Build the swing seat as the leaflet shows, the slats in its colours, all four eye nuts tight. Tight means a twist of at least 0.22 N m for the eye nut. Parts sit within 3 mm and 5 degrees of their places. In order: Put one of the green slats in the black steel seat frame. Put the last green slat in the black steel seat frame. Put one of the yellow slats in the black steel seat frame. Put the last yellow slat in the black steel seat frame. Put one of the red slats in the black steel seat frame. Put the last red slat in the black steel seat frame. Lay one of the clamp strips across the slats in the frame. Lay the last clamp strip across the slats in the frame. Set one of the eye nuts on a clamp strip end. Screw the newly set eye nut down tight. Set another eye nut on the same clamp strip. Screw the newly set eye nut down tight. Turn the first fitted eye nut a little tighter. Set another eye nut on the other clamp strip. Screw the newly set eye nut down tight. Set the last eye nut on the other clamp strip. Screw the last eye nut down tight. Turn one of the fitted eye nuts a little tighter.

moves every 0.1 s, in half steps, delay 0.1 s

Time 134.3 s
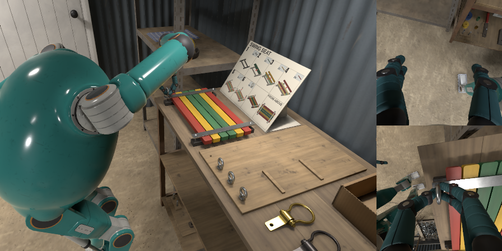C534 R480639527499600499594502533001t500490644i512509647m488509646e498565456 L387717528542587527554500416126t500575645i512426647m488426647e314631468

R500504500500592500500
R500504500500610500500
R500504500500610500500e487482502 Le500500500
R500504500499610501500
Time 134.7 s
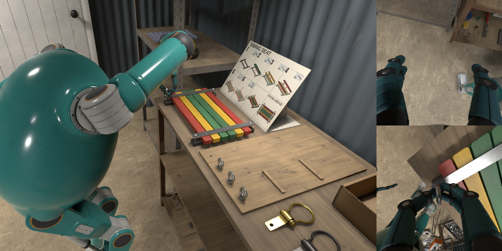C534 R480640527499600500595501469001t500490644i512509647m488509646e497562456 L387717528542587527554500416126t500575645i512426647m488426647e314631468

R499502501499604501500
R499500501499564499500
R499496501500522500500
R499494501500504500500
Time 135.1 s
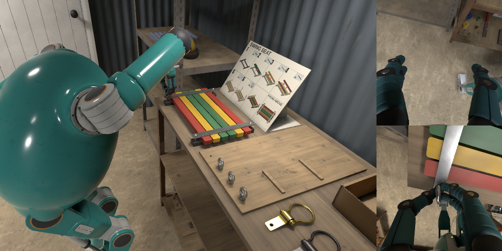C534 R480640527499600500561500421001t500490644i512509647m488509646e495560456 L387717528542587527554500416126t500575645i512426647m488426647e314631468

R499492501
hold
hold
Rt500515493i500483491
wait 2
R500500500
hold
